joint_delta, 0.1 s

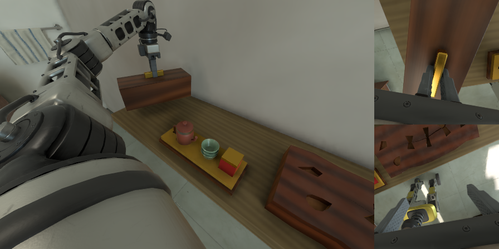R joints -12 139 47 97 143 -104 41, 329 -235 378, 0 0 -100, 0 -100 0, 110. L joints 113 81 -95 64 -95 109 -33, 363 619 180, -1 0 -100, -24 -97 0, 15. Torso joints 482. Base. Head 50 41. Camera 94 65 403, 48 58 -66, 77 -64 0

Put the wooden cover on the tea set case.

R501500500497501497499500 L615486446539512566503486 T498 B500500500 E500499
